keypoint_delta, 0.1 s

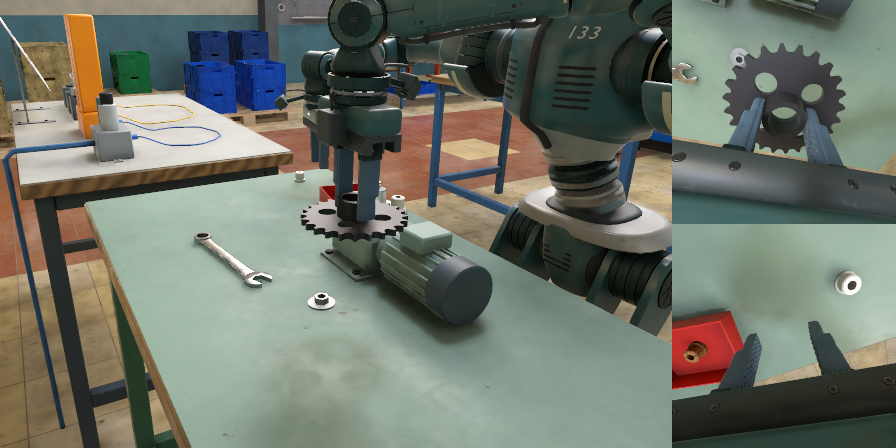R -34 332 1243, 0 100 0, -32 0 95, 52. L 24 222 632, -2 100 0, 49 0 -87, 42. Base. Camera 405, 0 37 93, 100 -1 0

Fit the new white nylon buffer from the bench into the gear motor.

R478502544481501497514499504 L500497500495501509505501492 B500500500
